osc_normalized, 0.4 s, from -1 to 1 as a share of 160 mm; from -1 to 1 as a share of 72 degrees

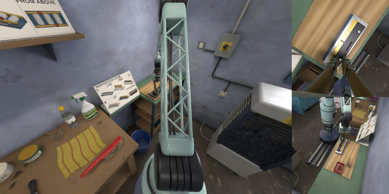R 530 -599 915, -1 0 -100, -90 -43 1, 14. Base. Camera 36 147 1600, 50 -57 -65, -75 -66 0

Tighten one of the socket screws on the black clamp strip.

[0.000, 0.000, 0.000, 0.000, 0.000, 0.014, 1.00, 0.000, 0.000, 0.000]
